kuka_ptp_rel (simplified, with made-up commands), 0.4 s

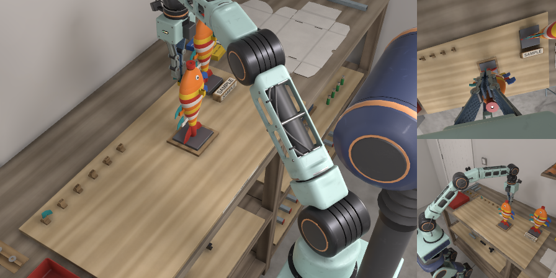R joints 22 43 -9 50 7 85 -29, 596 -277 251, 3 0 -100, 0 -100 0, 2. Torso joints 354. Base. Camera -89 658 1121, 38 -61 -70, -85 -53 0

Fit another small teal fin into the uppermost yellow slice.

PTP_REL {A1 0.22, A2 -0.04, A3 0.21, A4 1.38, A5 0.37, A6 -1.35, A7 -0.23}
GRIP(16.0)
